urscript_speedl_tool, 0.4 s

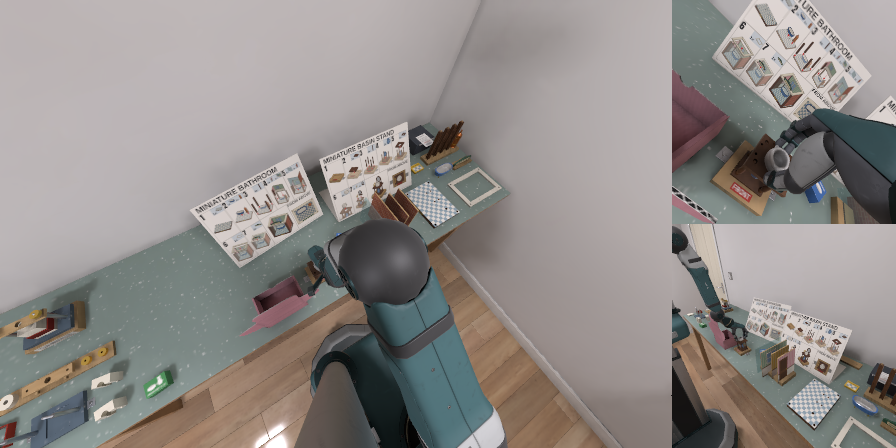R -64 795 250, 0 100 0, -50 0 87, 38, tips 15 19 125, 24 72 126, 6 72 125. Base. Head 61 62. Camera 900, 0 89 46, 100 0 0

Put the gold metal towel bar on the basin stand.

speedl(in_tool([-0.002, -0.001, -0.011, 0.00, 0.00, 0.00]), a=5)
rq_move(139)
set_thumb([0.000, 0.000, 0.000])
set_index([0.000, 0.003, 0.000])
set_middle([0.003, 0.003, 0.000])
set_base([0.000, 0.000, 0.000])
set_head([0.00, 0.00])
